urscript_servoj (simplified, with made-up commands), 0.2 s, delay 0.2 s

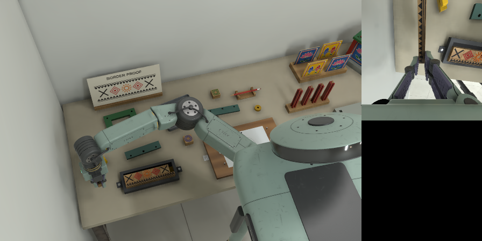R joints -37 102 -90 73 -78 94 97, 390 590 98, 0 1 -100, 23 -97 -1, 13. Torso joints 617. Base. Camera -251 450 1446, 53 -13 -84, -21 -98 2
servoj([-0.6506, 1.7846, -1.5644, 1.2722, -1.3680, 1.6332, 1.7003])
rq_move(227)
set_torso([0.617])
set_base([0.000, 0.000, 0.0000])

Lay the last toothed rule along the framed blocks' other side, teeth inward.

servoj([-0.4524, 1.7807, -1.4964, 1.5423, -1.3624, 1.6541, 1.4675])
rq_move(254)
